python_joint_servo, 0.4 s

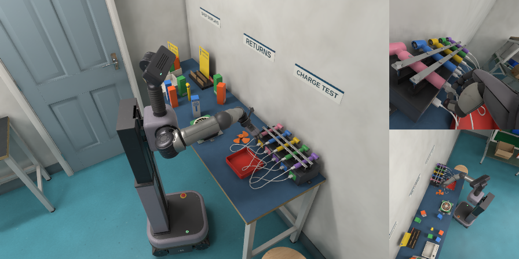R joints 104 -8 48 71 79 77 -24, 582 43 109, 35 8 -93, 37 -93 6, 4, tips 15 27 91, 15 48 92, 6 38 52, -9 37 47. Torso joints 772. Base. Camera 165 -1030 1260, 3 73 -69, 99 -12 -9
arm.servo_j([1.822, -0.140, 0.836, 1.247, 1.385, 1.353, -0.413])
arm.gripper.move(0.004)
arm.move_thumb(0.015, 0.027, 0.091)
arm.move_index(0.015, 0.048, 0.092)
arm.move_middle(0.006, 0.038, 0.052)
arm.move_ring(-0.009, 0.037, 0.047)
torso.move(0.772)
base.move(0.000, 0.000, 0.000)

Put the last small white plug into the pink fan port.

arm.servo_j([1.818, -0.142, 0.833, 1.235, 1.376, 1.340, -0.421])
arm.gripper.move(0.000)
arm.move_thumb(0.016, 0.033, 0.088)
arm.move_index(0.016, 0.042, 0.089)
arm.move_ring(-0.009, 0.037, 0.046)
